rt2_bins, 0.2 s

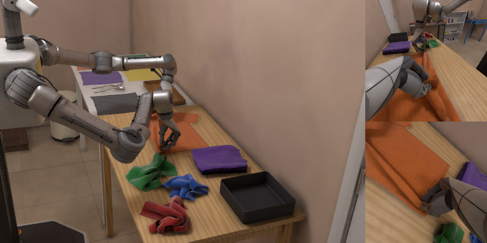R 612 -55 815, -45 -2 -89, 89 5 -45, 0, tips 19 52 131, 26 62 136, 6 59 135, -11 53 131. L 650 237 863, -51 -6 -86, -10 100 -1, 0, tips 18 -46 132, 24 -62 135, 7 -63 135, -11 -58 131. Base. Camera 180 -1642 1747, 28 85 -44, 95 -30 4

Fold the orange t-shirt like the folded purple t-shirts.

0 128 129 128 127 129 128 255 128 128 128 128 128 128 128 128 128 128 128 128 137 130 119 127 136 128 255 128 128 128 128 128 128 128 128 128 128 128 128 128 128 128
